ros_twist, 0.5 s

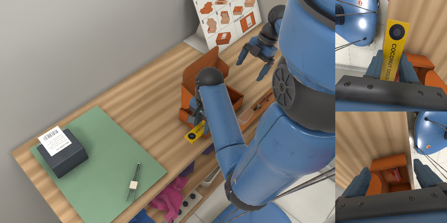R 439 -273 142, 8 28 -96, -100 3 -7, 94. L 386 36 104, 1 1 -100, 100 7 1, 36. Base. Camera 27 491 890, 48 -40 -78, -65 -76 -1

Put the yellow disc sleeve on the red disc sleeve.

right_twist: {linear: {x: 0.000, y: 0.000, z: 0.000}, angular: {x: 0.00, y: 0.00, z: 0.00}}
right_gripper: {position: 0.094}
left_twist: {linear: {x: 0.074, y: -0.233, z: -0.024}, angular: {x: 0.00, y: 0.00, z: 0.00}}
left_gripper: {position: 0.032}
cmd_vel: {linear: {x: 0.000, y: 0.000}, angular: {z: 0.000}}
